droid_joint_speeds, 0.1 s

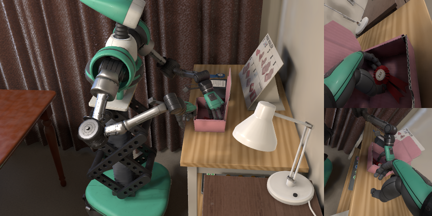R joints -12 57 29 125 -76 81 130, 359 -275 939, 6 17 -98, 31 93 18, 31, tips 15 24 124, 24 70 125, 6 70 125, -10 40 66, -22 39 59. L joints 44 16 -53 99 36 -67 -6, 490 -77 824, 15 1 -99, -49 87 -7, 51, tips 14 -15 124, 24 -81 126, 6 -80 125, -10 -43 56, -22 -42 51. Torso joints 235. Base. Camera 475 -1549 1798, -14 84 -52, 99 13 -5

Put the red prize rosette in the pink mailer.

[0.00, 0.00, 0.00, 0.00, 0.00, 0.00, 0.00, 0.68, 0.000, 0.000, 0.000, 0.000, 0.000, 0.000, 0.000, 0.000, 0.000, 0.000, 0.000, 0.000, 0.000, 0.000, 0.000, 0.00, 0.00, 0.00, 0.00, 0.00, 0.00, 0.00, 0.62, 0.000, 0.000, 0.000, 0.000, 0.000, 0.000, 0.000, 0.000, 0.000, 0.000, 0.000, 0.000, 0.000, 0.000, 0.000, 0.000, 0.000, 0.000, 0.00]
